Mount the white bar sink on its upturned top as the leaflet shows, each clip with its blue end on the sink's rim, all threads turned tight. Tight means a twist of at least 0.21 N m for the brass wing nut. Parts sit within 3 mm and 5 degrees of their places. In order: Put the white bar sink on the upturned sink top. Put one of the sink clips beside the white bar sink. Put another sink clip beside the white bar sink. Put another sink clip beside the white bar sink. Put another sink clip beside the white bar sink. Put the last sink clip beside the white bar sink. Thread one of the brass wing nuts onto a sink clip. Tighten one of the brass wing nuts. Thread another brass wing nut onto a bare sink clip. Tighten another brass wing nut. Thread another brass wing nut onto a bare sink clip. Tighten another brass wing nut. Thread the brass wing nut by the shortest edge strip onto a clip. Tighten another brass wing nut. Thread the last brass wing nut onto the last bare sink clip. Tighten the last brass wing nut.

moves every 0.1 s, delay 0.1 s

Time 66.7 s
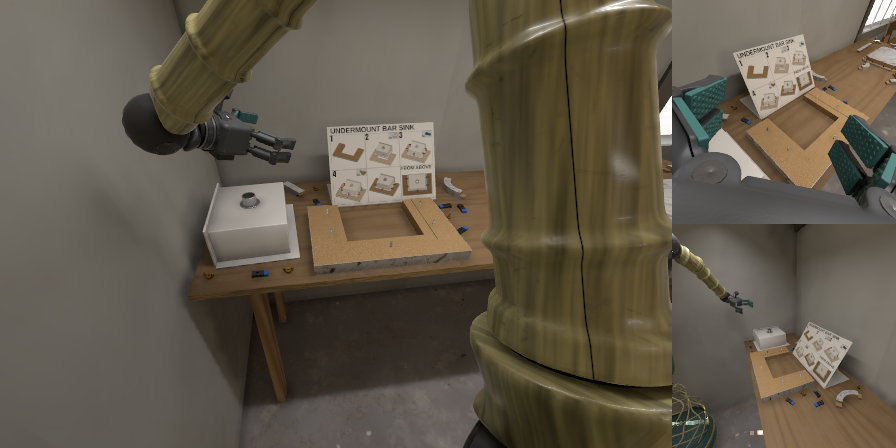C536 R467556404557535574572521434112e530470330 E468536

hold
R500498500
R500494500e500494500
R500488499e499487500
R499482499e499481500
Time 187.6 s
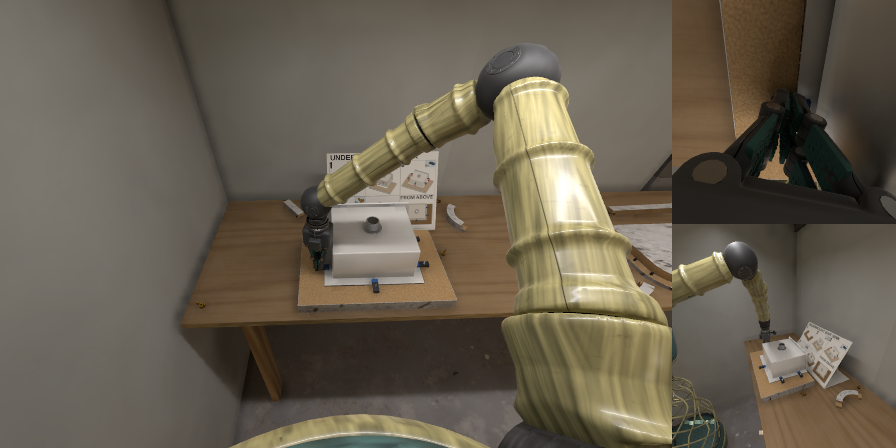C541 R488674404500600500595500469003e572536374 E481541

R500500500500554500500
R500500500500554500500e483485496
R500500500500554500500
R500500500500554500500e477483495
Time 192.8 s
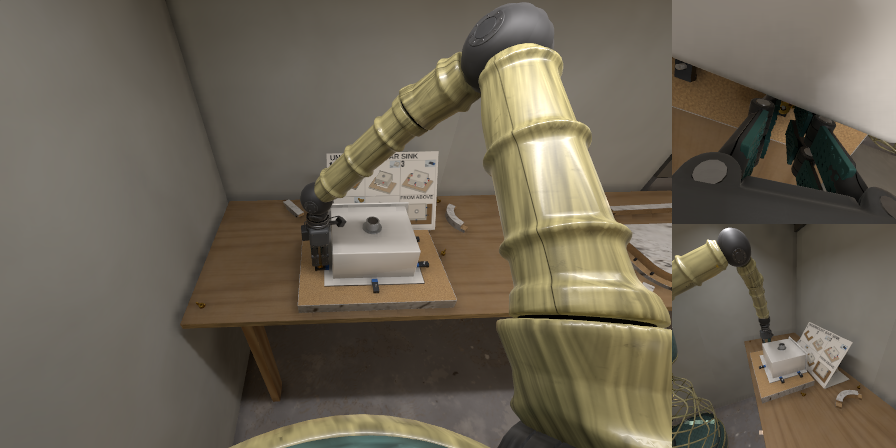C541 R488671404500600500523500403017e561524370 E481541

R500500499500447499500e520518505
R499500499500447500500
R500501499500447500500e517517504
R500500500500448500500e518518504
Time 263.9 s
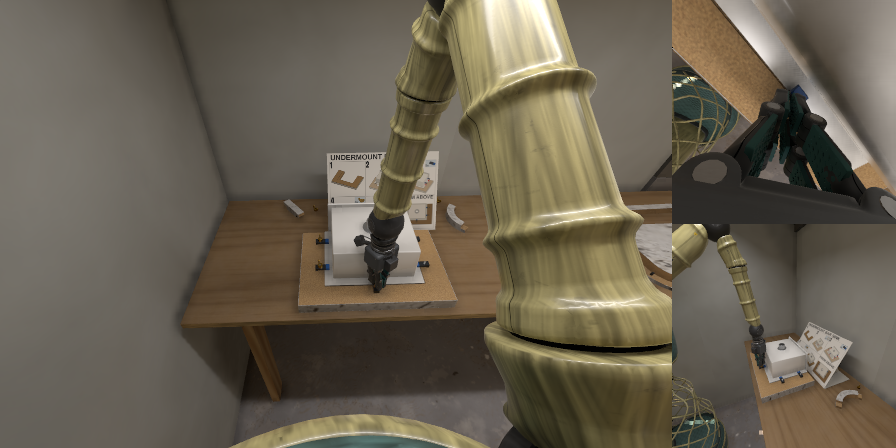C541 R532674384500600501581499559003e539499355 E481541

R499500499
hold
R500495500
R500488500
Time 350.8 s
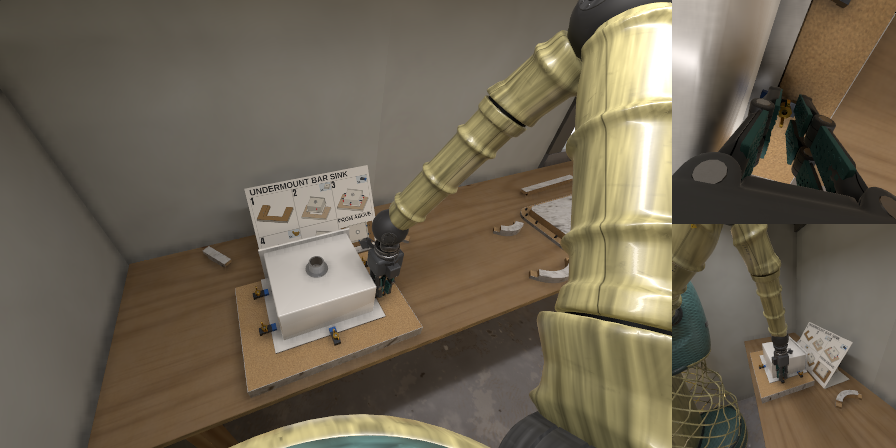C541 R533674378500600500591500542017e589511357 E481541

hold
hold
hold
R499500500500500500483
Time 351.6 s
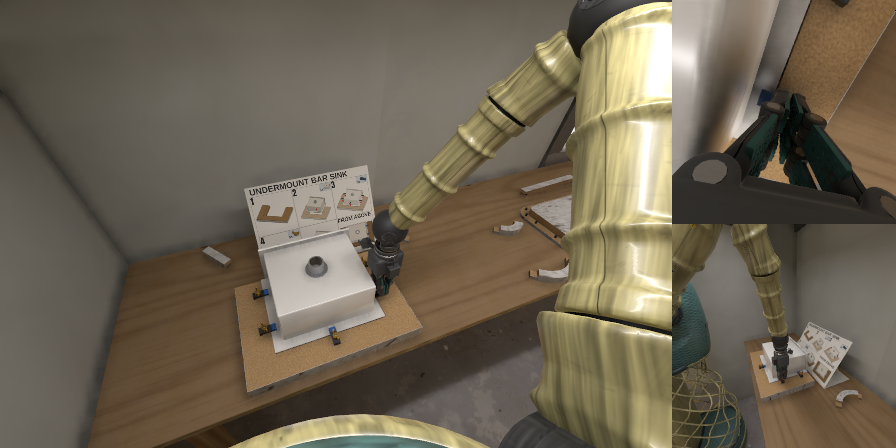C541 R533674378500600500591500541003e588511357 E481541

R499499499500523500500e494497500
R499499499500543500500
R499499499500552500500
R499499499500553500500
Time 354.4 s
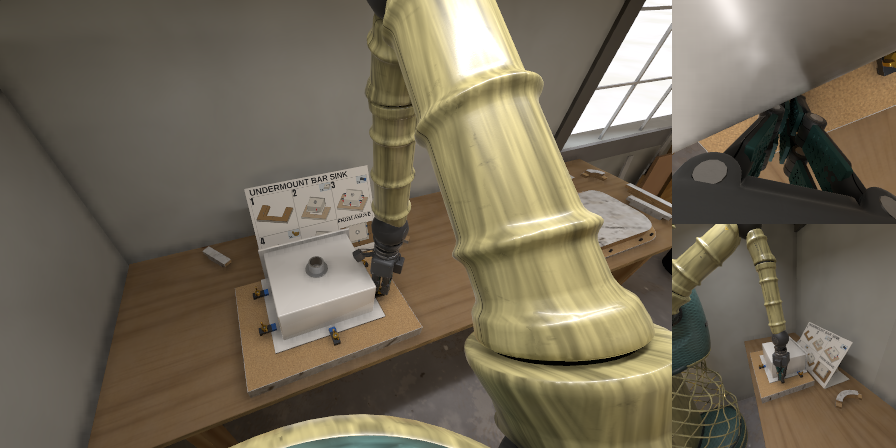C541 R533674379501600500551500586003e519500351 E481541

R499500499500543500500
R499500499500519500500
hold
hold
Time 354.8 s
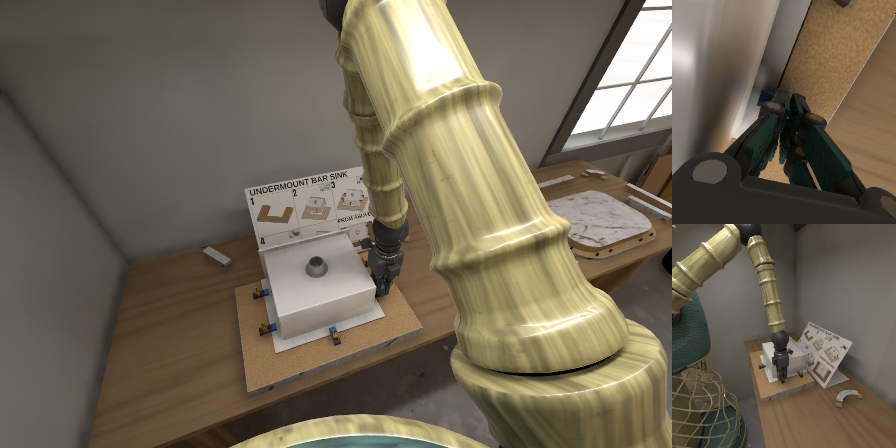C541 R534674379500600500591500541003e509502349 E481541

R499500499500499500511
hold
hold
hold
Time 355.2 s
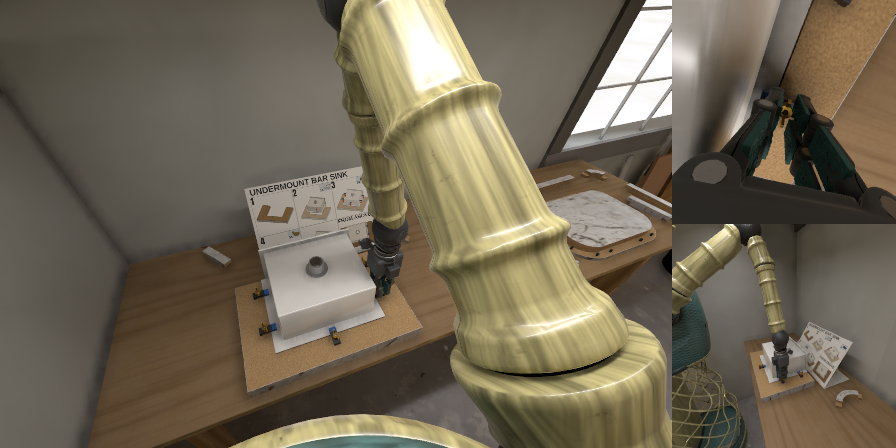C541 R533674378500600500591500541017e509502349 E481541

R500498500
R500492500
R500487500500495500500
R500490500500473500500
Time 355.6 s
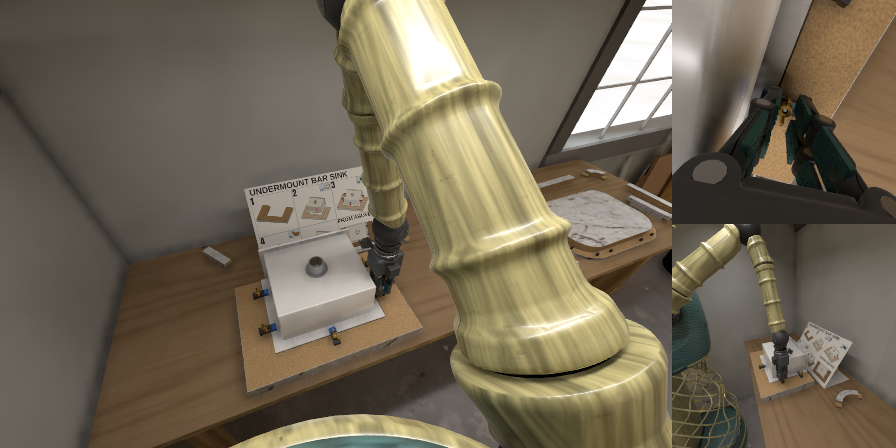C541 R533673378500600500591500542017e508501348 E481541

R500497500500451500500
R501501501500442500500
R500501501500441500500
R499499500500442500500
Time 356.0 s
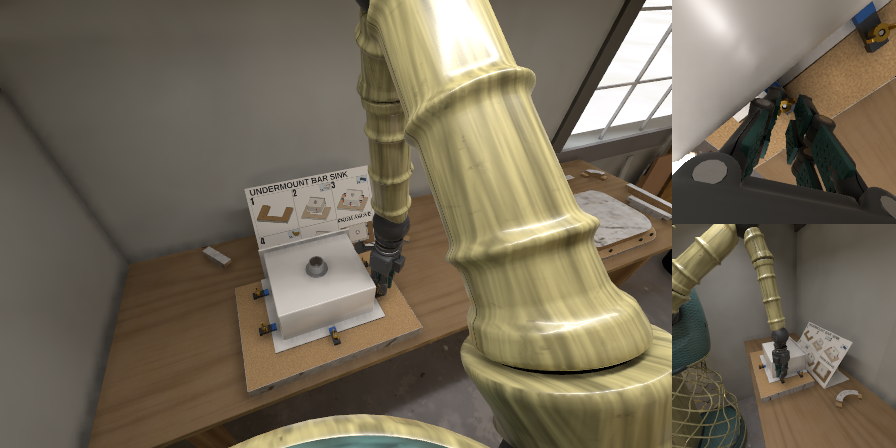C541 R533671378500600500550500587017e517497349 E481541

R499499499500442500500
R500500499500441499500
R500500500500441500500
R500499500500442500500
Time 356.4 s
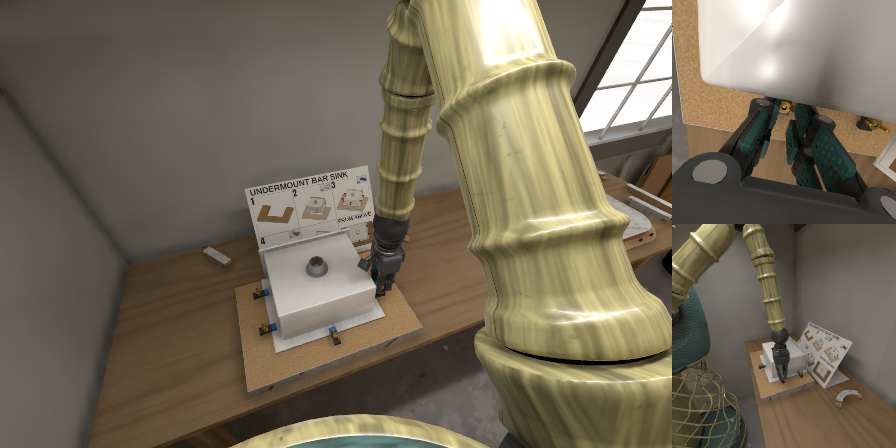C541 R533671379501600500463500593017e528496351 E481541

R500499499500442500500
R499500499500442500500
R499500500500442499500
R500500500500441499500
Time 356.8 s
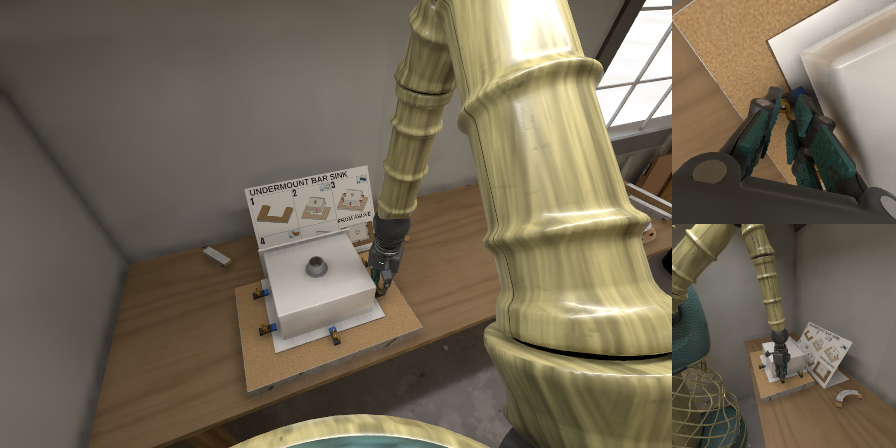C541 R533671378500600500405500530017e537495352 E481541

R500500500500441500500
R500499499500442500500
R500499499500442500500
R500500500500442500500
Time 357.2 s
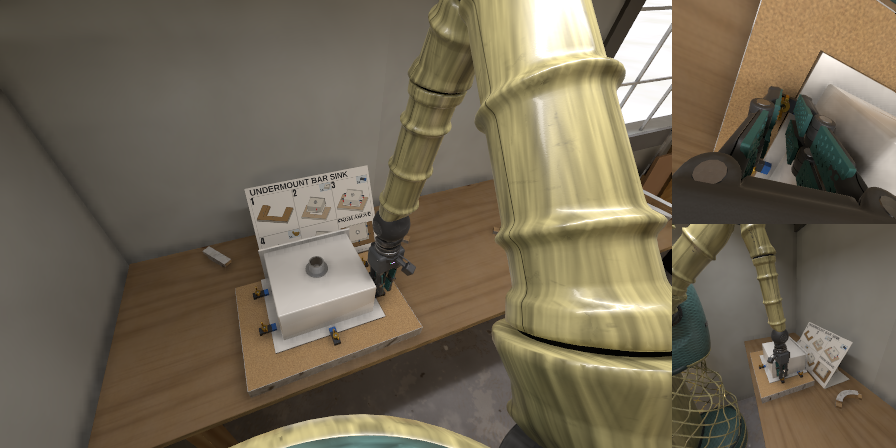C541 R533671378500600500417500444017e543495352 E481541

R500500500500442500500
R500500500500441499500
R500500500500441499500e533506503
R499500499500442500500
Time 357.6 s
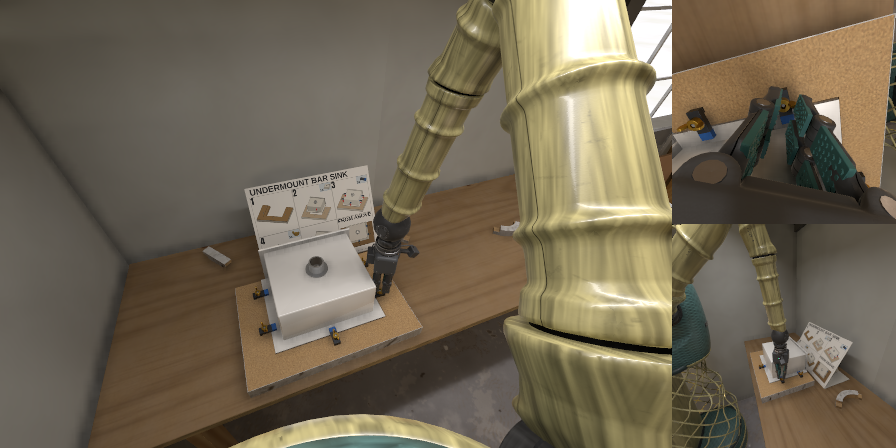C541 R533671378500600500493500400017e554497354 E481541

R500500500500442500500
R501500500500442500500
R500500500500442500500
R499500499500444500500
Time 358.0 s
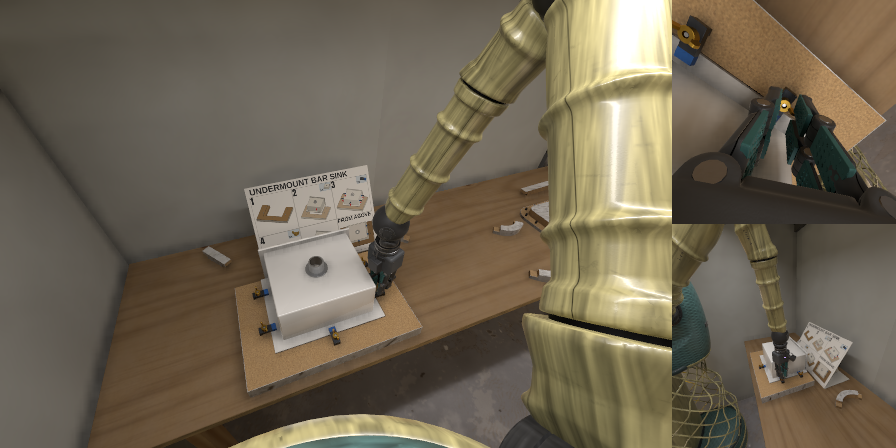C541 R533670378500600500573500432017e573501355 E481541

R499500499500446500500
R500500500500447500500e531516501
R500500500500447500500
R500504500500463500500e515511502
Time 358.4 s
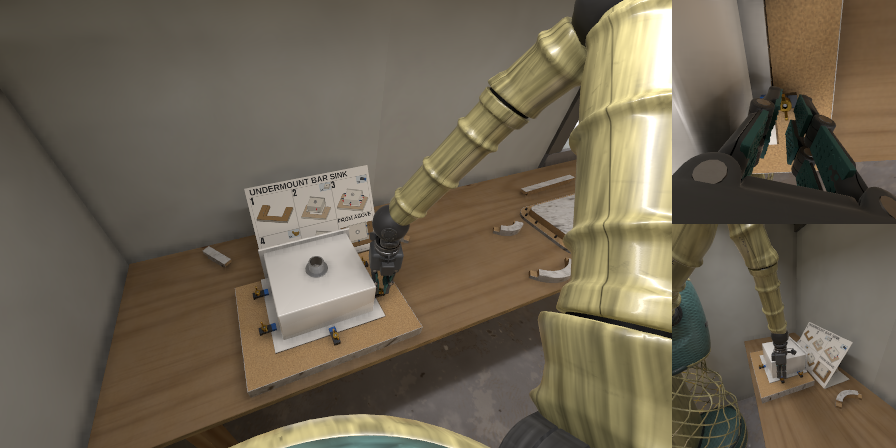C541 R533671378500600500600500509017e588508355 E481541

R500510499500485500500e501511506
R498510500e496507506
R498505500500500500500e497503503
Re499500500
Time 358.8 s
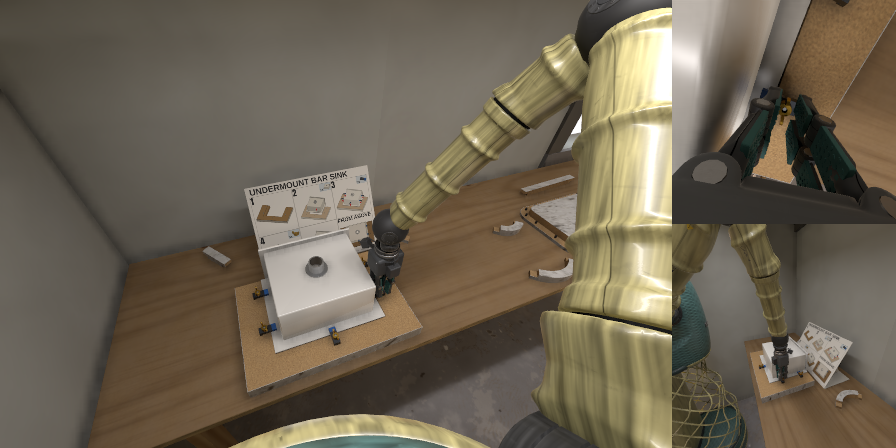C541 R533674378500600500591500541017e591513357 E481541

hold
R500499499
hold
R500500500500500500483
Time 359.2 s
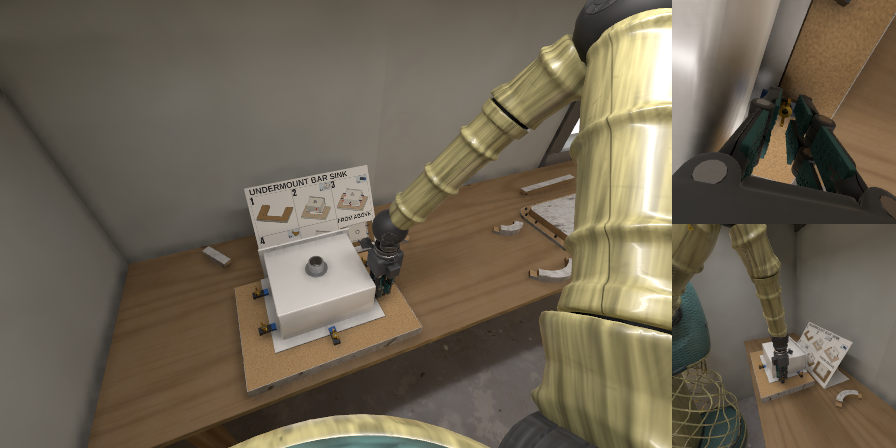C541 R533674378500600500591500541017e591512357 E481541

hold
hold
hold
R499499499500507500500
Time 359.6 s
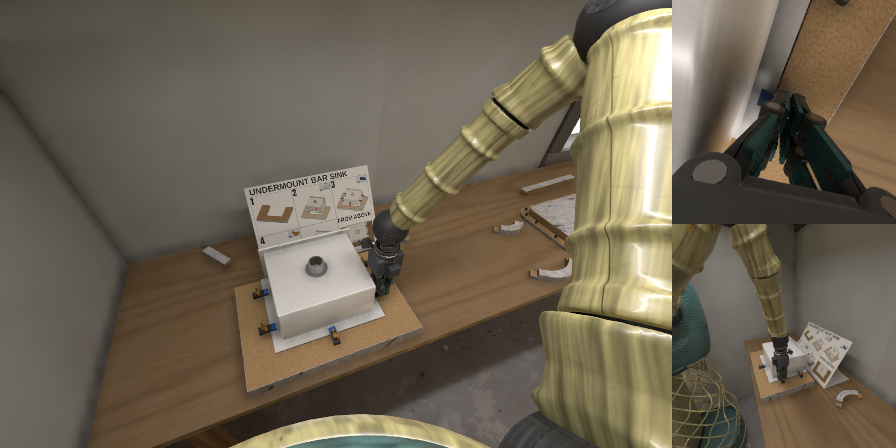C541 R533674378500600500591500541003e591513357 E481541

R499499500500527500500e490495501
R499499500500545500500
R499499500500552500500e477488500
R499499500500554500500
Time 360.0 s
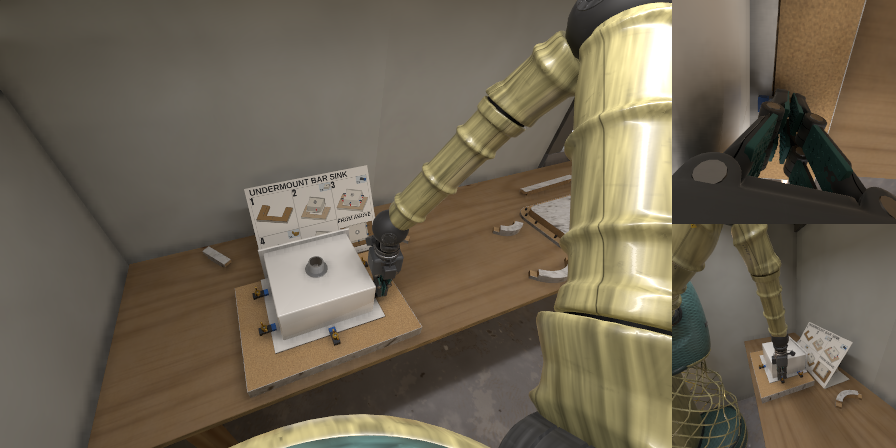C541 R533674378500600500600500505003e586511358 E481541

R499499500500555500500e469486499
R500499500500555500500
R500499500500557500500
R500499500500558499500
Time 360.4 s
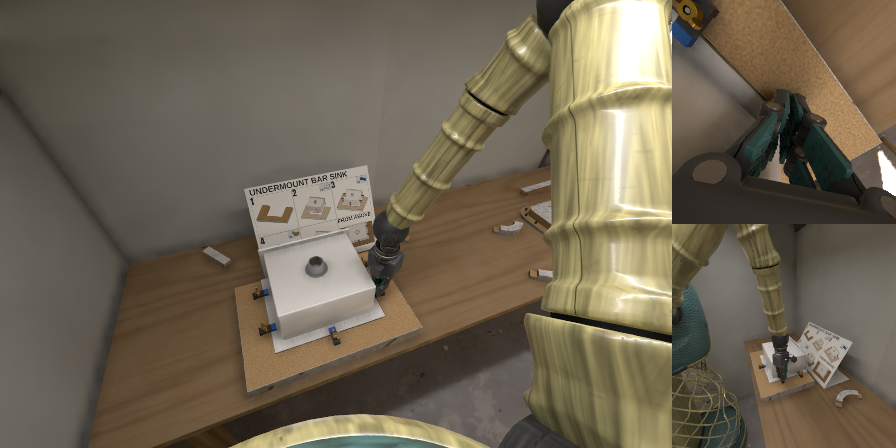C541 R533674378499600500571501430003e573505357 E481541

R500499499499559499500
R500499499500559500500
R500499499500559500500
R500499499500559499500
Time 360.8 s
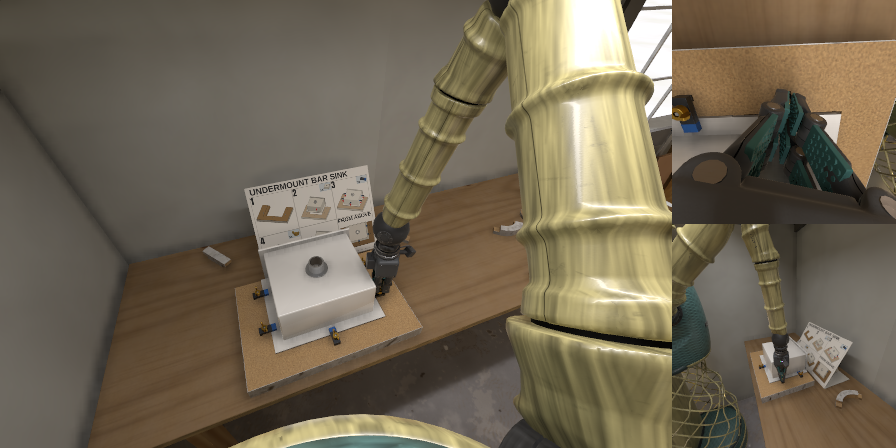C541 R533674378499600500490500401003e555500356 E481541

R500499499500558500500
R500499499500558500500
R500499499500559500500
R500499499500559500500
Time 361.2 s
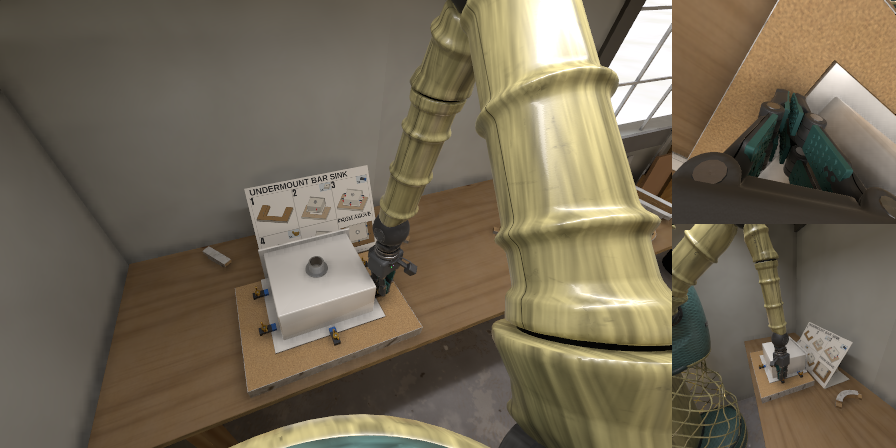C541 R533674379500600501416500446003e544499355 E481541

R500500499500558500500
R500500499500558500500
R499500499500559501500
R499500499500559501500
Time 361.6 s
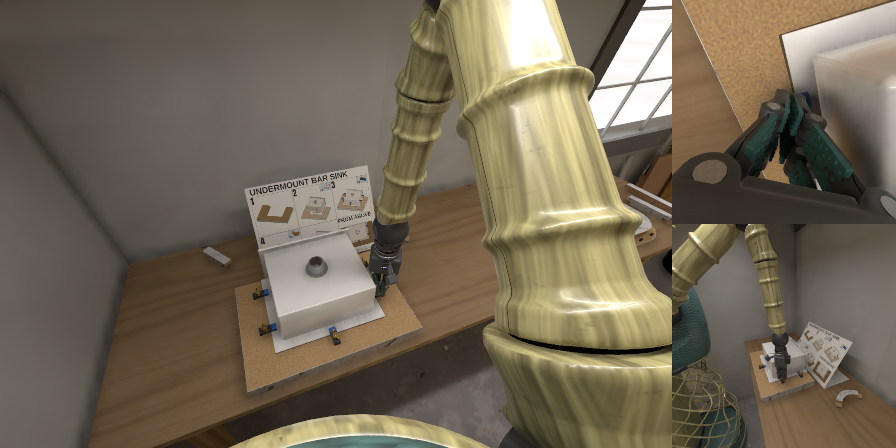C541 R533674379501600501405500532003e536498354 E481541

R499500499500558500500
R499500499499558500500
R499500499500559501500
R499500499500559501500e488501498
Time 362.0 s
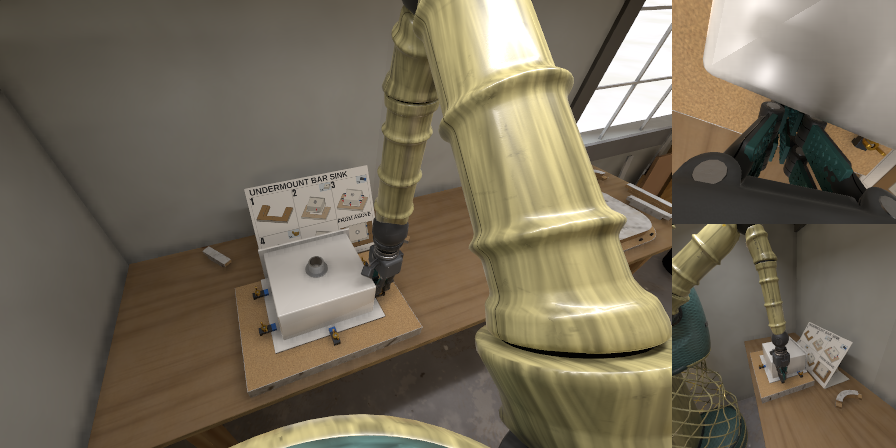C541 R534674379501600500466500594003e529499353 E481541

R499500500500558501500
R499500500500558501500
R499500500500558500500
R499500500500558500500
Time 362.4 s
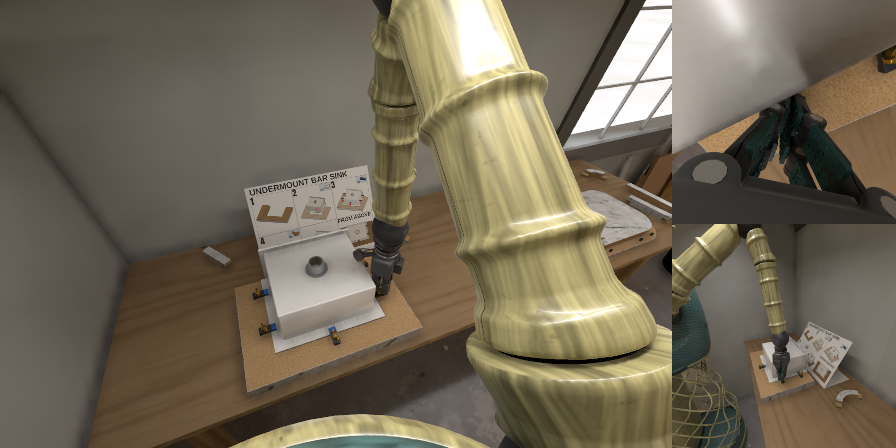C541 R533674379501600500552500585003e521500352 E481541

R499500500501541500500e480504496
R499500500501517500500
hold
hold
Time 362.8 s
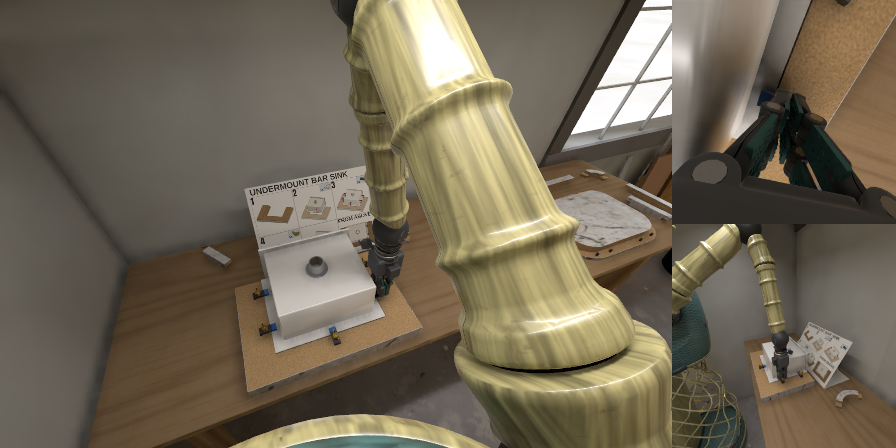C541 R534674379500600500591500541003e512502350 E481541

R499500501500499500511
hold
hold
hold
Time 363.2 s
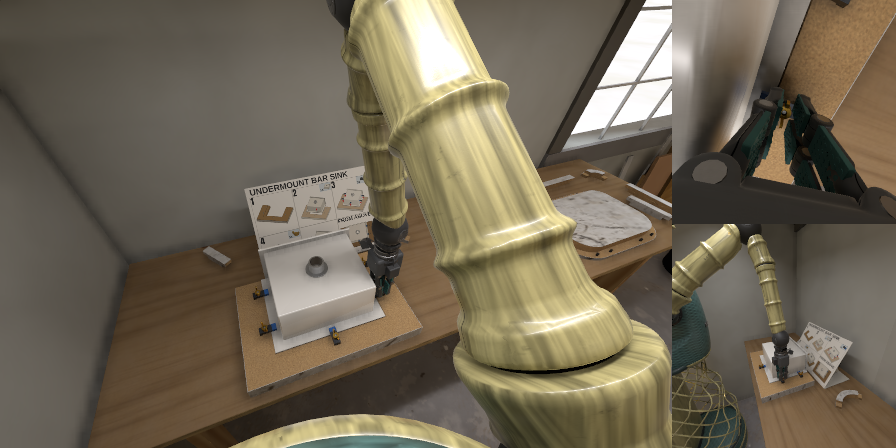C541 R533674379500600500591500541017e511502350 E481541

R501497499
R500491499
R500488499500492500500
R500492499500470500500
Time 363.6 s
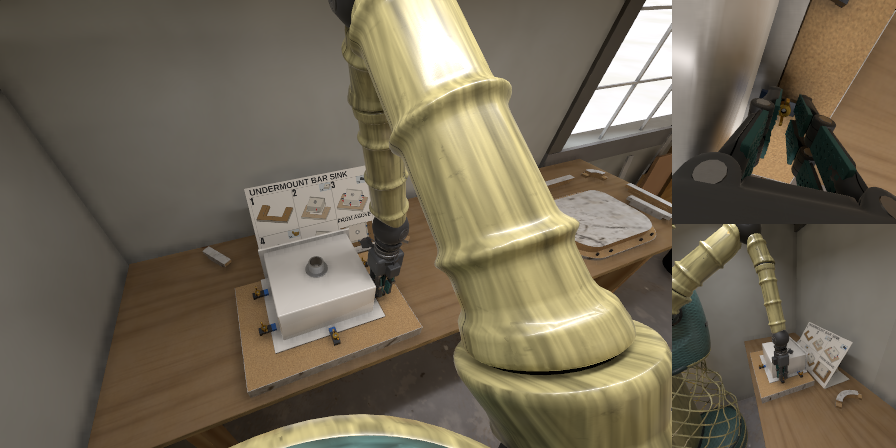C541 R533673379500600500591500541017e510500349 E481541

R500498500500450500500
R501500501500442500500
R500500500500442500500
R498500499500442500500
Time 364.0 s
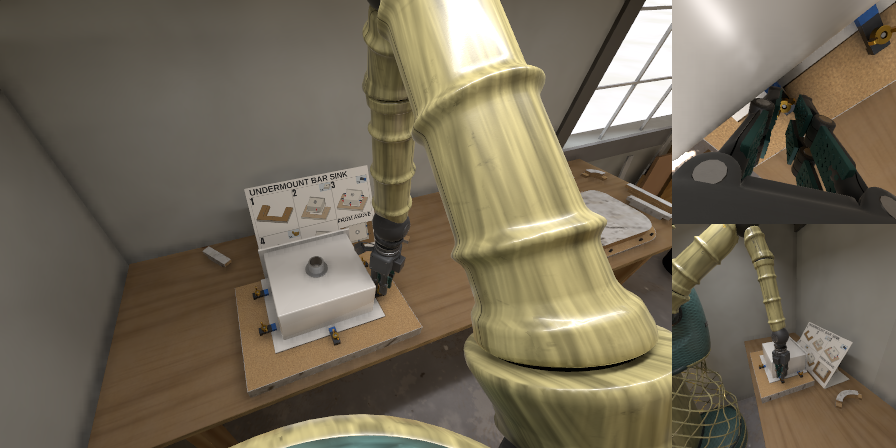C541 R533671379500600500548500588017e520497349 E481541

R499499499500441499500
R500500500500441499500
R500500500500442500500
R500500500500442500500
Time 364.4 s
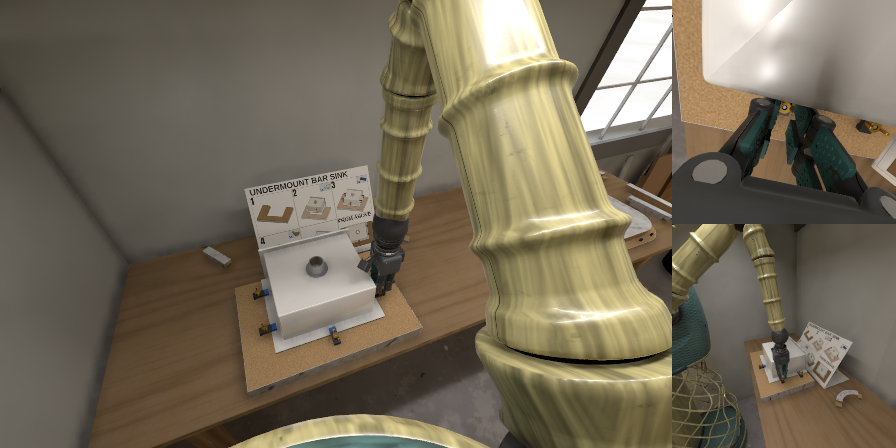C541 R533671378501600500461500592017e529496351 E481541

R500499500500442500500
R499499500500442500500
R500500500500441500500
R500500499500441499500
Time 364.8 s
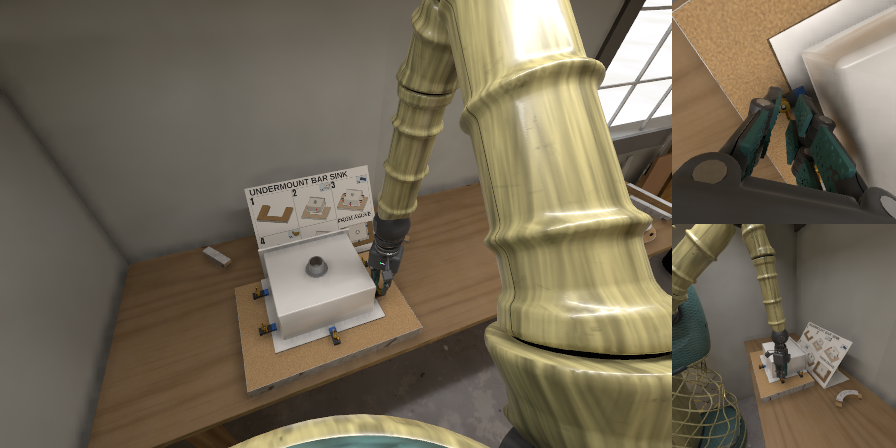C541 R533671379500600501404500528017e537495352 E481541

R500500499500442499500e519501502
R499500500500442500500
R500500500500442500500
R500500500500442500500
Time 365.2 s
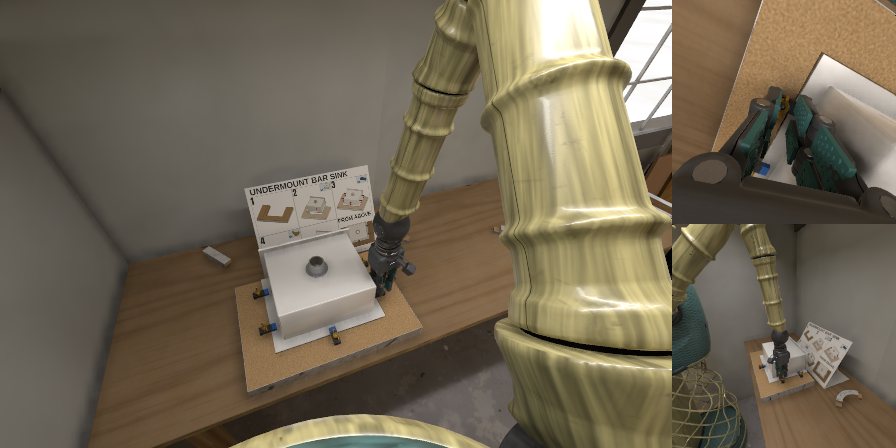C541 R533671378500600500419500442017e547496353 E481541

R500500499500441499500
R500499500500441499500
R500499500500442500500
R500500500500442500500
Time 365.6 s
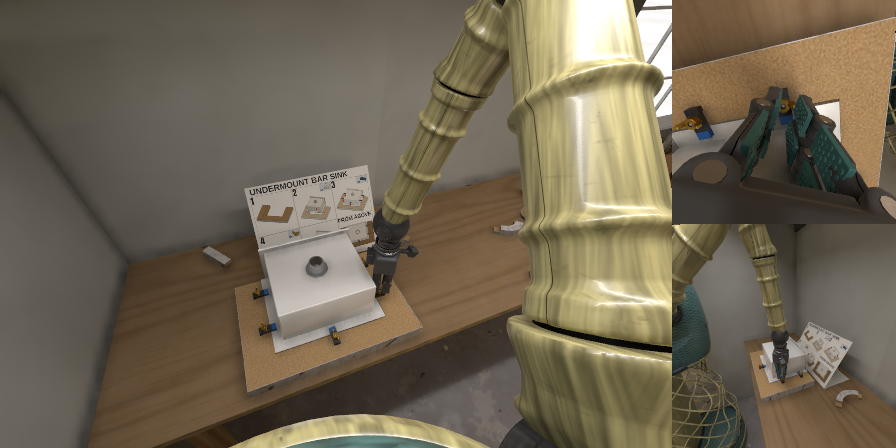C541 R533671378500600500495500400017e559498354 E481541

R501500499500442500500
R499500499500443500500
R499500500500444500500
R500500500500445500500
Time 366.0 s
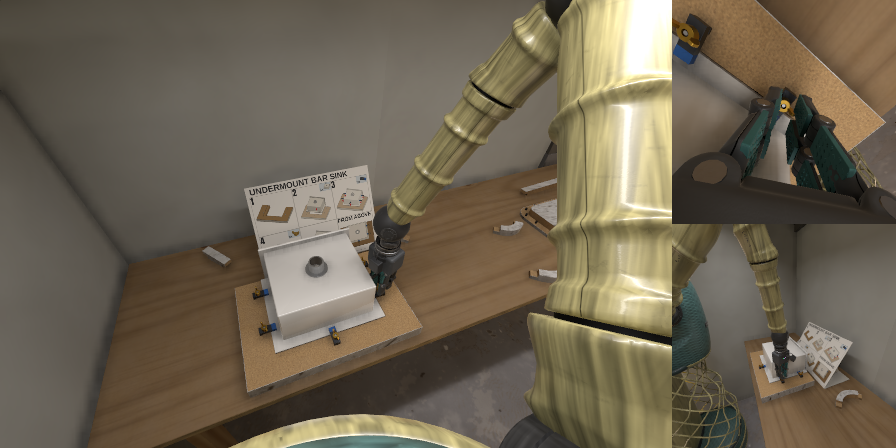C541 R533671378500600500574500433017e577503355 E481541

R500500500500446500500e531516501
R499500500500447499500
R499500500500448499500e522514501
R499504499500463500500
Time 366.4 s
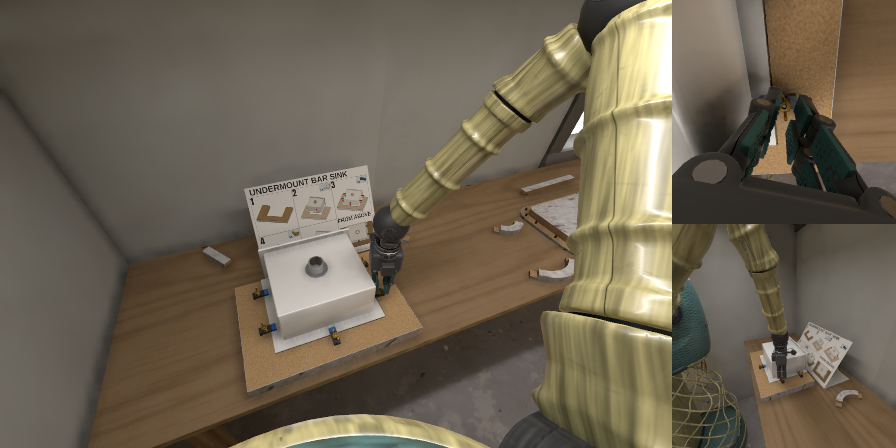C541 R533671378500600500600500509017e590510356 E481541

R500511499500484500500
R500510500
R499504500
hold
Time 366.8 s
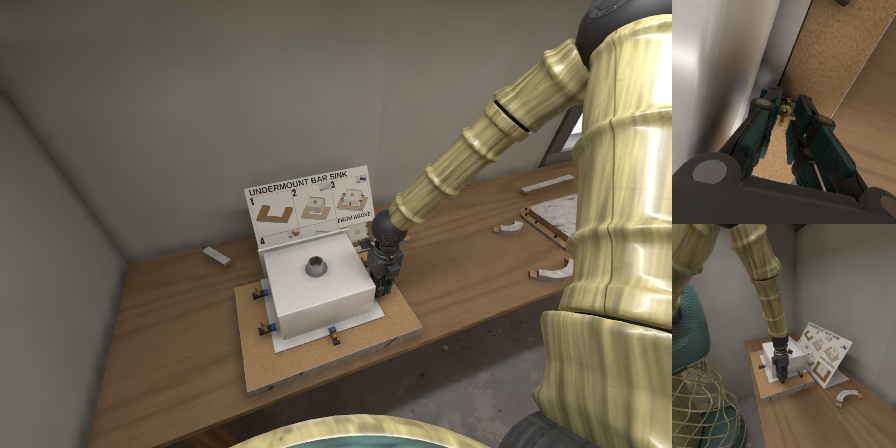C541 R533674378501600500591499542017e593514357 E481541

hold
hold
hold
R500500500500500500483
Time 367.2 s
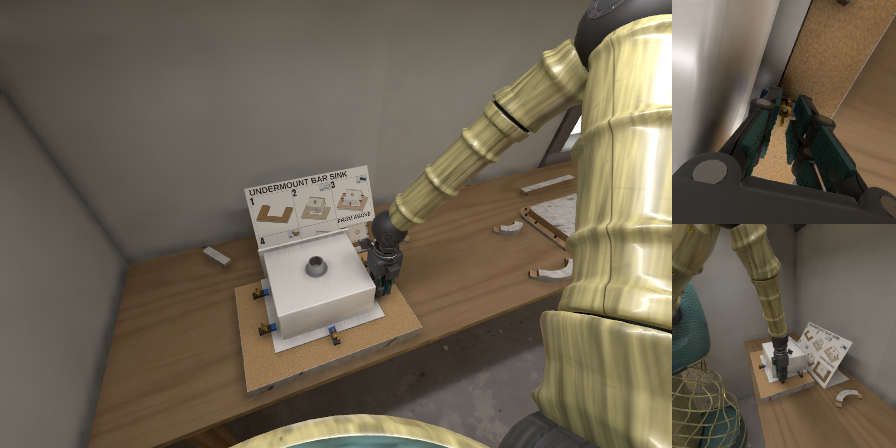C541 R533674378501600500591499541017e592514358 E481541

hold
hold
hold
R499500500500507501500
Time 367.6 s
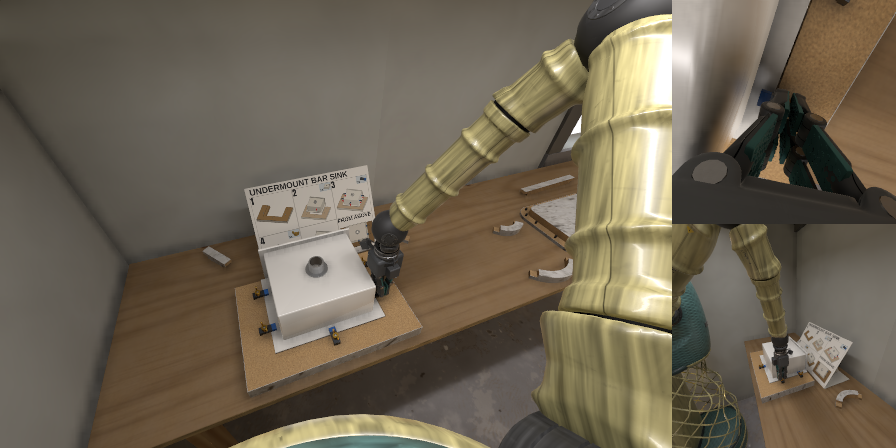C541 R533674378501600500591499541003e592514358 E481541

R499500500500527501500
R499500500500545500500e485493501
R499500500500552500500
R499500500500553500500
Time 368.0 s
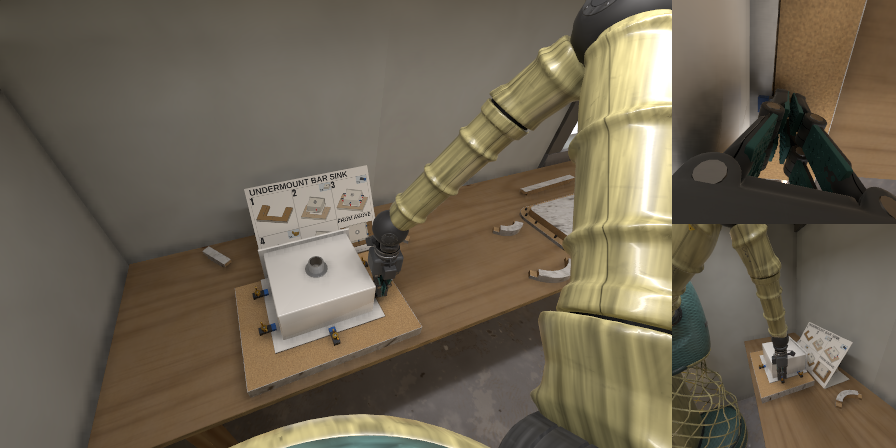C541 R533674378500600500600500505003e590512358 E481541

R499500500500553500500e473487500
R500500500500553500500
R500500500500554500500
R500500500500555500500
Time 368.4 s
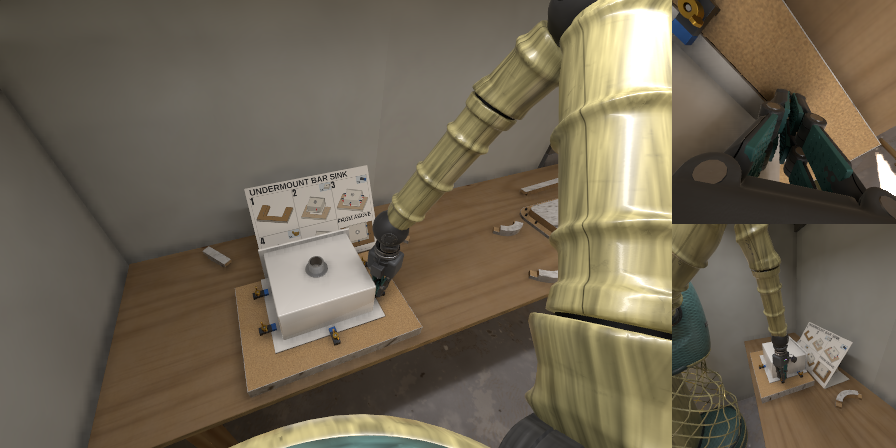C541 R533674378499600500573501431003e578507358 E481541

R500500500499556499500
R500500500499556499500e461490498
R500500499500556500500
R500500499501556500500
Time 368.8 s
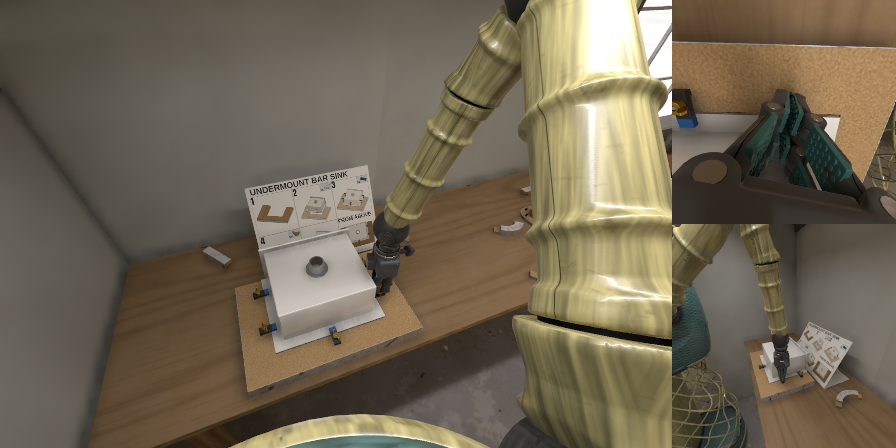C541 R533674379499600500497499400003e562502357 E481541

R500500499500556499500
R500500499499555500500
R500500499499555500500
R500500499500555500500
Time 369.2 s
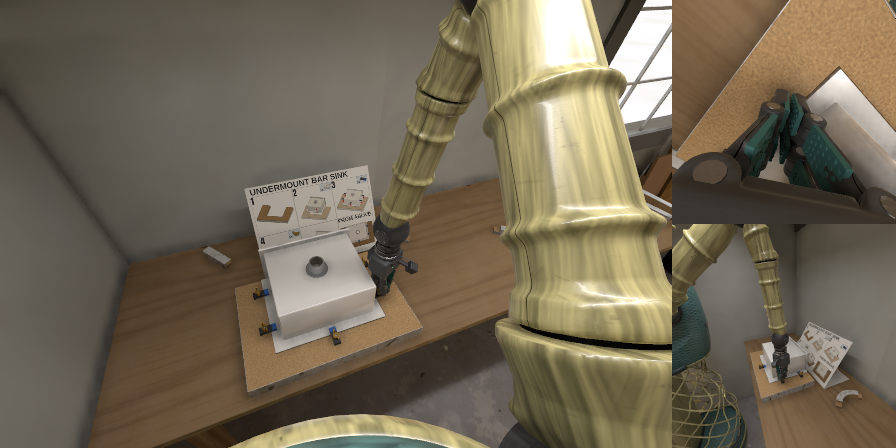C541 R533675379499600501423500437003e548499356 E481541

R500500499500556499500
R500500499500556500500
R500500499500555500500
R499500499500555501500
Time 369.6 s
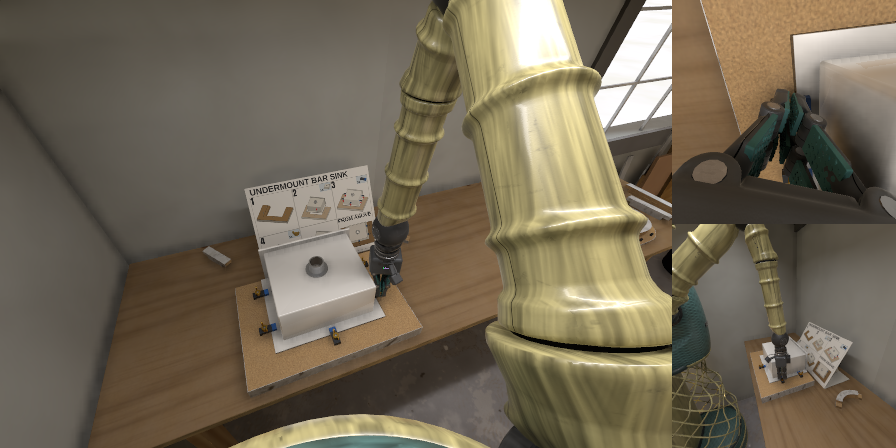C541 R534675379500600501401500517003e539499355 E481541

R499500499500555501500
R499500499500555500500
R499500499499556500500
R499500499500556501500e491501499
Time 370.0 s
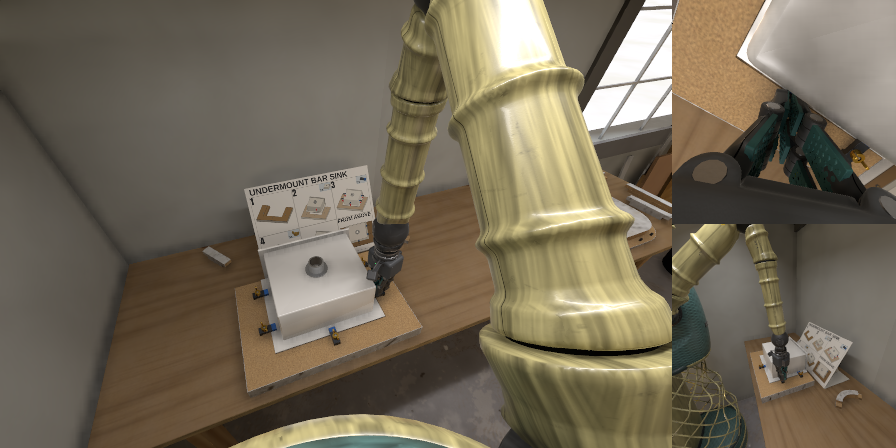C541 R533675379501600501447500585003e533499354 E481541

R499500499500555501500
R499500499500555501500
R499500500500555501500
R499500500500555501500
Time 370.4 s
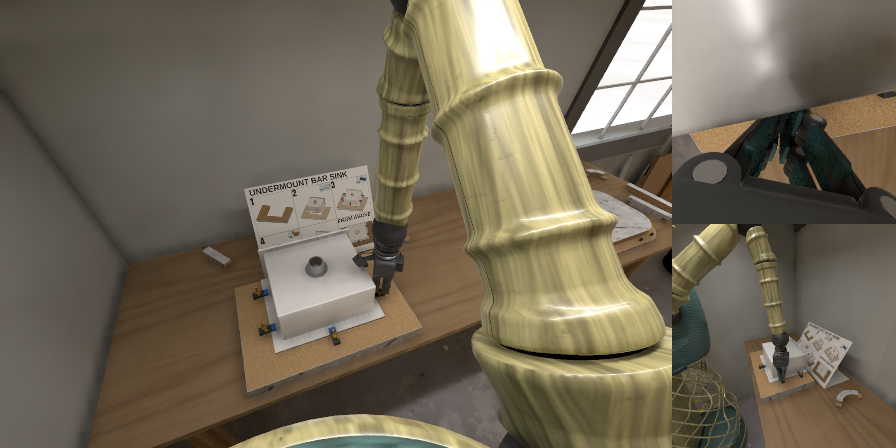C541 R533675379501600500529500596003e526499353 E481541

R499500500500556500500e481503497
R499500500500556500500e477504496
R499500500500555500500
R499500500500553500500
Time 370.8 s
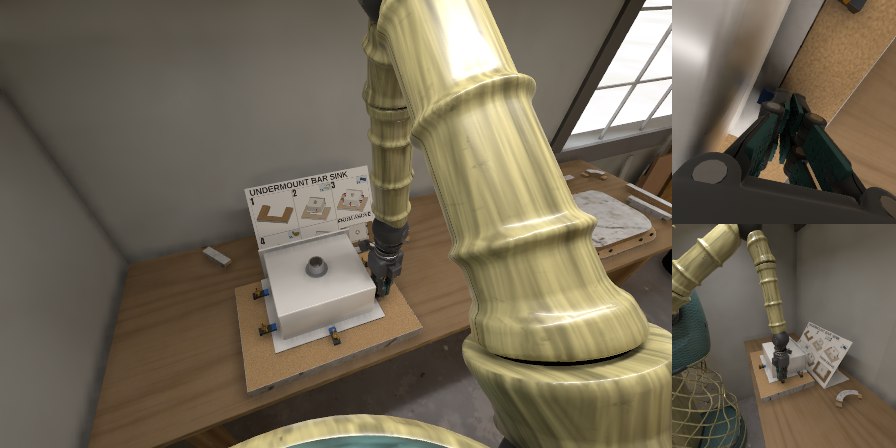C541 R533675378500600499591500541003e517501352 E481541

R499500500501535499500
R500500501500514499500
hold
hold
